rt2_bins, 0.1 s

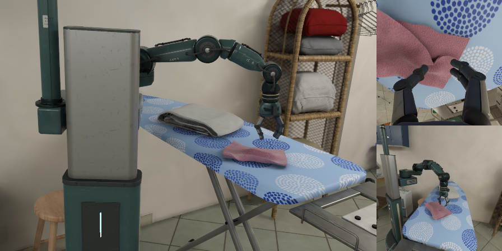R 110 -556 975, 0 -9 -100, 16 -98 8, 40, tips 0 -27 123, 10 26 123, -10 27 123. Camera -1167 -163 1385, 95 -8 -29, -6 -100 6

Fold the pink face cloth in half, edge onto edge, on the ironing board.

0 127 128 127 125 130 102 160 128 128 128 128 128 128 128 128 128
